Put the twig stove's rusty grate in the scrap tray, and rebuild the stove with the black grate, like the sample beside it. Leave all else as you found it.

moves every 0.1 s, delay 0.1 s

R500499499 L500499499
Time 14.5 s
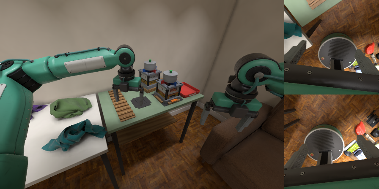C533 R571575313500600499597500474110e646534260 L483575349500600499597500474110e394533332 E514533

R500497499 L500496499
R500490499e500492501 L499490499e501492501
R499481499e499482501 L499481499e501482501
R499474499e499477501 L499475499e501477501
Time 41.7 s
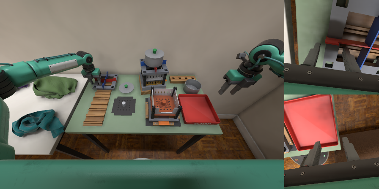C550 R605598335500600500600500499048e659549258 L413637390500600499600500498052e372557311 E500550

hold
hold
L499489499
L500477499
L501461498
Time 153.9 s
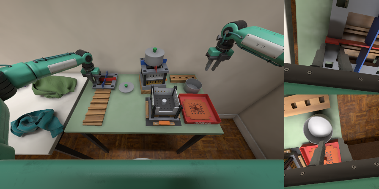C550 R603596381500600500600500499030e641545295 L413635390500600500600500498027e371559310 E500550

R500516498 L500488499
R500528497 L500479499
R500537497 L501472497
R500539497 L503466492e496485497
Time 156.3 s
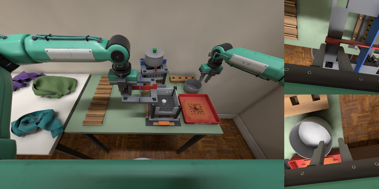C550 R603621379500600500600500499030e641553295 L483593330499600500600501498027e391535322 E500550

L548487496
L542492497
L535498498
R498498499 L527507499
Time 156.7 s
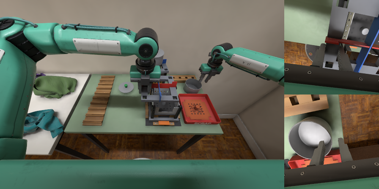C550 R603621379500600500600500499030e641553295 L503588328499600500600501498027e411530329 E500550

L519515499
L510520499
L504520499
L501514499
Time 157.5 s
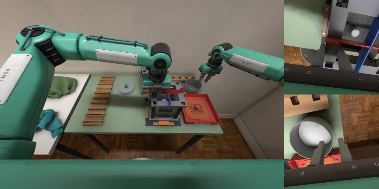C550 R603620379500600500600500499030e641553295 L513599328500600500600500498027e421536332 E500550

hold
hold
hold
L498499499
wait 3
R499505499 L499502499
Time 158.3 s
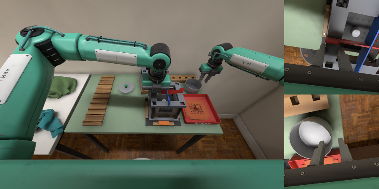C550 R603620379500600500600500499030e641553295 L513599328500600500600500498027e421536332 E500550

R500512499 L499505500
R500518499 L499506500
R499519499 L499505500
R499516499 L499506499
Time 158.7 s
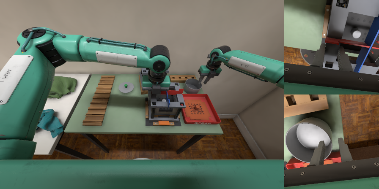C550 R603625379500600500600500499030e641555295 L513601328500600500600500498027e421538333 E500550

R499512498500500500470 L499507499e501501500
R499505499 L499506499e501501500
L500504499
R500498499
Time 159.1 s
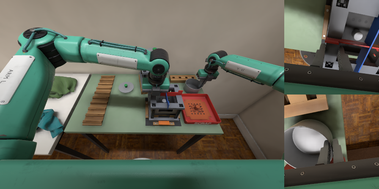C550 R603631379500600500600500499005e640557296 L513604329500600500600500498027e421538333 E500550

hold
hold
hold
L499499499500500500525
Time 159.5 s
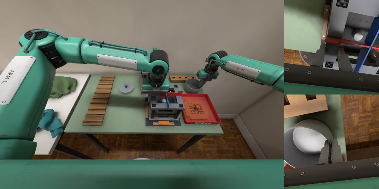C550 R603631379500600500600500499004e640557296 L513604328500600500600500498027e421539333 E500550

hold
hold
hold
L499494499
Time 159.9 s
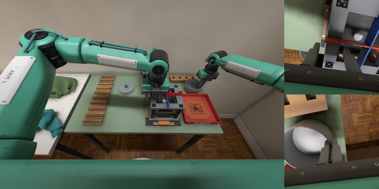C550 R603631379500600500600500499004e640557296 L513604328500600499600500498052e421539333 E500550

L499485499
L499471499
L499457498
L502450499500504500492
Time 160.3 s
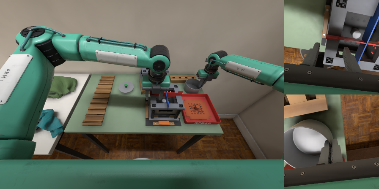C550 R603631379500600500600500499004e640557295 L513598328500600499600500498052e421536332 E500550

L508453502500511500500
L514464504500519500500e516485499
L519477506500526500500
R499499499 L521491508500530500500
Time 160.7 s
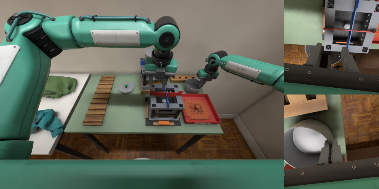C550 R603631379500600500600500499004e640557296 L516580330500600500598500483044e424527331 E500550

L522503508500531500500
L519517508500528500500
L517531507501525500500
L512542505501519500500e513525505
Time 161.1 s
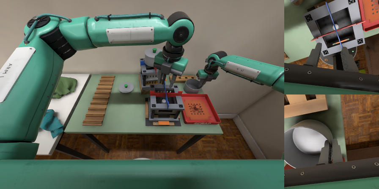C550 R603631379500600500600500499004e640557296 L525581334500600499582500443044e433531332 E500550

L507545502501511499500e508524504
L503538501500505499500
L500526500
L499514499500500500478
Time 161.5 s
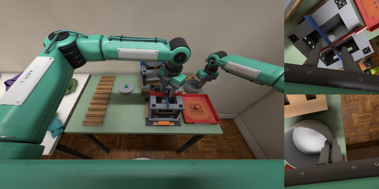C550 R603631379500600500600500499004e640557296 L529599335500600499569499428044e437541334 E500550

L499505498501500500500
L499500498
hold
L499498499500500500521
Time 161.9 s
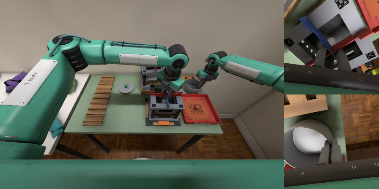C550 R603631379500600500600500499004e640557296 L529603335500600500569500428023e437543334 E500550

hold
L499499499
hold
hold
hold
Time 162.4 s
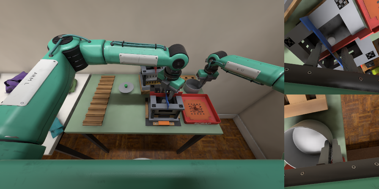C550 R603631379500600500600500499004e640557296 L529603335500600500569500428044e437543334 E500550

R499488499 L499489499
R498475499 L498478499
R496459497 L496464500500499500500
R492449493 L492457501500498500504e494479497
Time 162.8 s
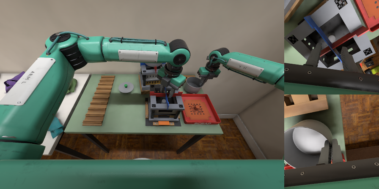C550 R603627379500600500600500499004e641556295 L529599335500600500569500428044e437541334 E500550

R487445489 L482464506500494499500e483480496
R481447485 L470478512500491500500
R474453481e499483500 L460494518500488500500
R468457477e500482498 L454504522500486500500
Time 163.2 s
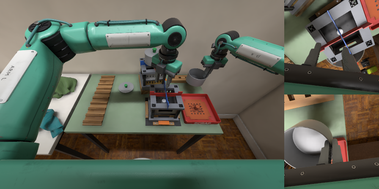C550 R597603375500600500600500499004e642549293 L520584339500600500576500435048e430533333 E500550

R463464472 L452510524500485500500
R460469469 L453511525500485500500
R459474468 L455510528500484500500
R457476468 L456509531500484500500
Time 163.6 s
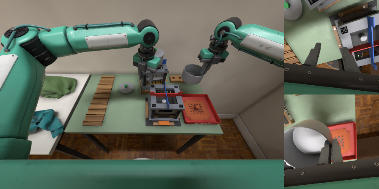C550 R582589363501600501600499499004e642542292 L501589350500600500588499453048e413536331 E500550

R457477467 L459509533500485500500
R456477467e489486511 L461510535500485500500
R456477467e486484513 L463511538500485500500
R457477468e484484515 L466512538501485500500e490506496
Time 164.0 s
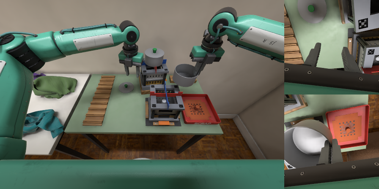C550 R564579350501600501600499499004e639538295 L484593365501600499597499474048e401540327 E500550

R458481468e482486516 L470521537501486500500e494509499
R460488470e482488516 L475530532501488501500
R469505477 L481540525500491500500
R480520485 L487545517500494500500
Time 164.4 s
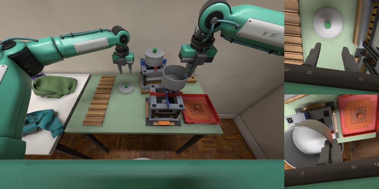C550 R547573337501600501600499499004e633531301 L472604380500600499600500494048e397544327 E500550

R490523492 L493546510
R496518496 L497542504501499500500
R499509498 L498532500501499500500e504515502
R500502499 L499520499
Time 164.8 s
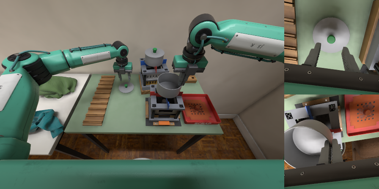C550 R544582334501600500600499499004e631534304 L469623384500600499600500498048e398555327 E500550

L500508499
hold
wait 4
L501498499
hold
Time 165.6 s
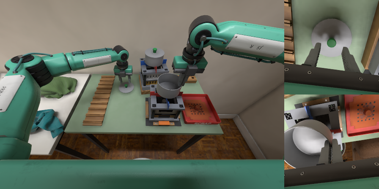C550 R544582335500600500600500499004e631534304 L469627384500600500600500498048e398557327 E500550

L500499499
hold
hold
L499506499
R499500499 L499512500
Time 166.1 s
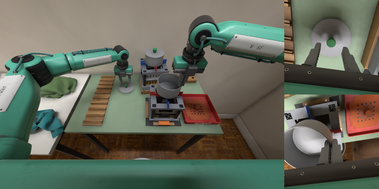C550 R544582335500600500600500499004e631534304 L470627384500600500600500498048e398556327 E500550

R499505499 L499517500
R499510500499500500500 L499518500
R500512500 L499516499
R500511499 L500512499500500500460
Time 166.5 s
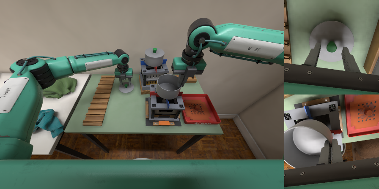C550 R544584335500600500600500499004e631535304 L469632384500600500600500498048e399560327 E500550

R500508499 L500505499500500500460
R499506499 L500501499500500500462
L499499499
hold
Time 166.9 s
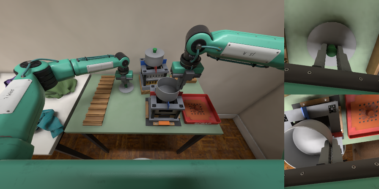C550 R544589335501600499600499499004e631538305 L469637384500600499600500498022e399562327 E500550

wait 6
R500500499
hold
hold
hold
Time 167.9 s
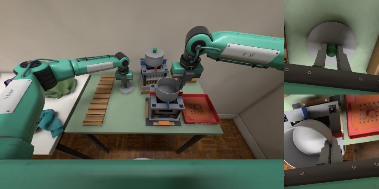C550 R544589335500600499600500499004e631538305 L469637384500600499600500498022e399562327 E500550

R500500498500500500526 L500489499
L500477499e500487501
Re498497501 L500462498e497480501
R499497499 L501452496e497476500
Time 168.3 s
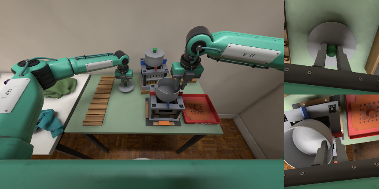C550 R544589335500600500600500499029e631538304 L469633384500600499600500498022e399560327 E500550

R499488499 L503447494
R501477499 L505447491
R504463499 L508446488
R509455497500500500540 L510449484e504475500
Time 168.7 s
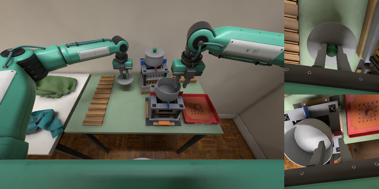C550 R544584335500600499600500499030e631535304 L471611382500600500600500498022e397549327 E500550

R523459496500500500540 L515452479e504475499
R539470494500500500533 L519456473e507477500
R550483494 L524465468
R555492493 L528471464
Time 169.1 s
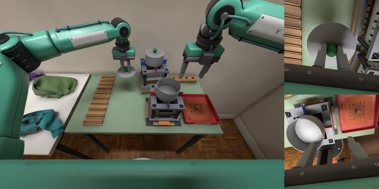C550 R554569334500600499600500499071e637531296 L477591374500600500600500498022e398539326 E500550

R556496494e529512460 L531476462
R554496494e526512460 L533478463
R551495493501501499500e521512463 L536479465
R546496494e517511467 L538480468
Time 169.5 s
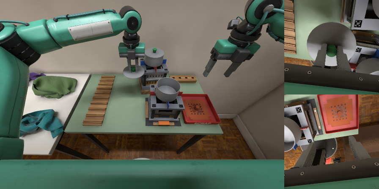C550 R577566332499600499600501499075e649536279 L490580359500600500600500498022e403532327 E500550

R534497496 L540479470
R520498497 L541480473
R508498498 L542480475e539484503
L542480476e541483501
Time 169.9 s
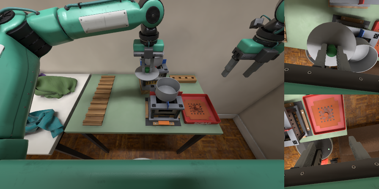C550 R592565330500600500600500498075e654540268 L507572347500600500600500498022e417526329 E500550

L541485478e540488501
L538493480e538494501
L528509486
L517522491
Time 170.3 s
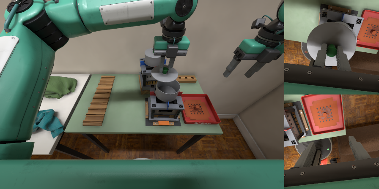C550 R593565330500600500600500498075e655540268 L524566338500600499600500498022e433521330 E500550

L507524496
L501518498
L499508499
L499502498
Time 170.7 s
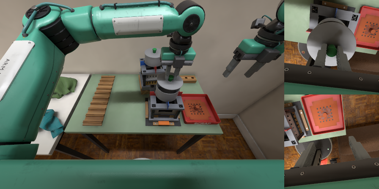C550 R592565330500600500600500498075e655540268 L529574336500600499600500498022e437525331 E500550

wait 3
R499499499
L498499499
hold
L498499499
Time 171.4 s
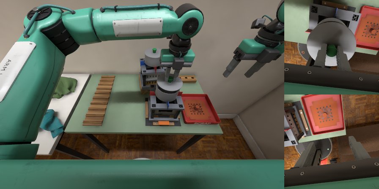C550 R593565330500600500600500498075e655540268 L529576335500600499600500498022e437525331 E500550

hold
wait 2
L499504500
L500508501500500501500
L500509501
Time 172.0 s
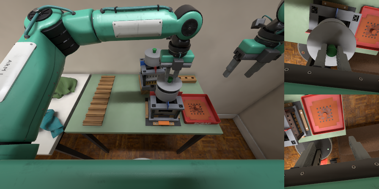C550 R593565330500600500600500498075e655540268 L529577336500600499600500498022e437526331 E500550

L499507500
L499507499
L499506499
L499504498
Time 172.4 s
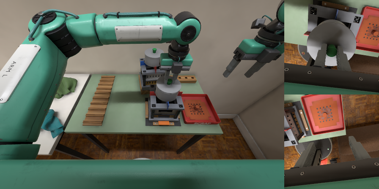C550 R593565330500600500600500498075e655540268 L529581336499600499600501498022e438528332 E500550

hold
hold
L499500499
L499500499500500500526
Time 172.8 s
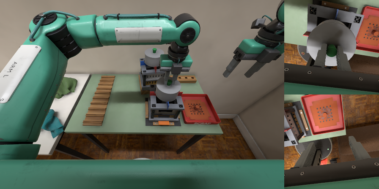C550 R593565330500600500600500498075e655540268 L529581336500600499600500498022e438528332 E500550

hold
hold
hold
L499497499
L499489499
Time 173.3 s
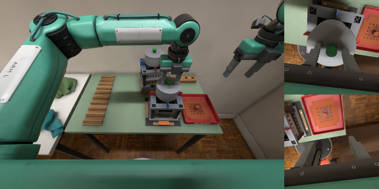C550 R593565330500600500600500498075e655540268 L529581336499600499600500498048e438528332 E500550

L498478499e501487496
L493465497
L485458496501500500527
L471464494
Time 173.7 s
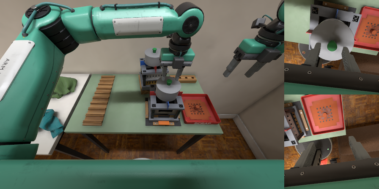C550 R593565330500600500600500498075e654540268 L528573336499600499600501498048e437523330 E500550

L457478492
L448489492
L444496491499500500500e448502492
L444499490e447503489
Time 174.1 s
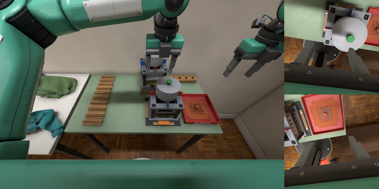C550 R593565330500600500600500498075e654540268 L515562334500600500600500498075e421519328 E500550

L445500489
L448500490
L453500491
L465500494
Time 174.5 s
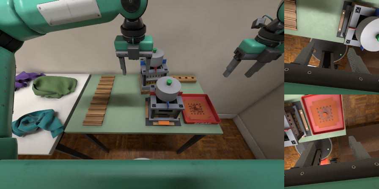C550 R593565330500600500600500498075e655540268 L490562330500600500600500498075e400521323 E500550

L478499496500500500500
L490499497
hold
hold
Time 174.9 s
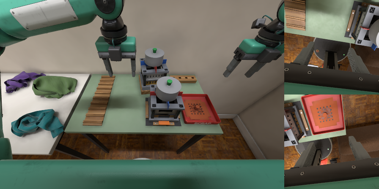C550 R593565330500600500600500498075e655540267 L480562328500600500600500498075e390523318 E500550

hold
hold
hold
hold
